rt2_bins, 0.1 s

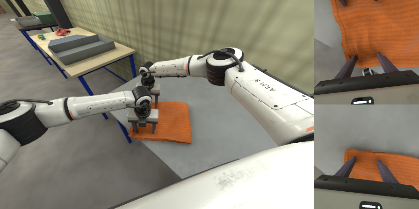R 583 -101 823, 2 4 -100, -33 -94 -4, 80. L 418 -38 822, 2 4 -100, -32 -95 -5, 80. Base. Head -17 49. Camera 144 -23 1339, 63 -20 -75, -30 -96 0

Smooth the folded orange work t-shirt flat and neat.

0 126 131 128 128 129 135 95 124 126 128 128 128 134 96 128 128 128 128 128
